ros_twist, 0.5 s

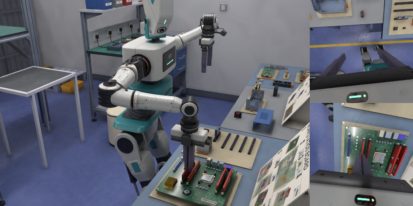R 394 -504 52, 1 0 -100, 100 -9 1, 5. L 307 163 259, 0 0 -100, 0 -100 0, 128. Base. Camera 643 -1477 756, -34 85 -40, 93 36 -2

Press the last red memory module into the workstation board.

right_twist: {linear: {x: 0.001, y: 0.000, z: -0.031}, angular: {x: 0.00, y: 0.00, z: 0.00}}
right_gripper: {position: 0.000}
left_twist: {linear: {x: 0.000, y: 0.000, z: 0.000}, angular: {x: 0.00, y: 0.00, z: 0.00}}
left_gripper: {position: 0.128}
cmd_vel: {linear: {x: 0.000, y: 0.000}, angular: {z: 0.000}}
